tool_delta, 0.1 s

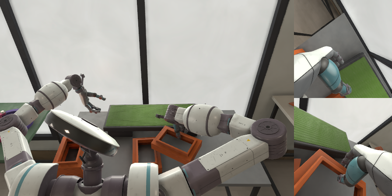R 176 917 938, 9 99 -9, 54 3 84, 29, tips 22 32 153, 29 81 154, 6 81 154. L -360 869 1203, 88 47 -2, 47 -88 -1, 86, tips 22 -5 153, 30 -111 155, 6 -111 154. Base. Camera 1065, -2 57 82, 100 4 0

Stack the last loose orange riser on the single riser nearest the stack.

R519477498505500519485t502532489i500480493m500490496 L499501500500500500499i500501500m500500500 B500500500
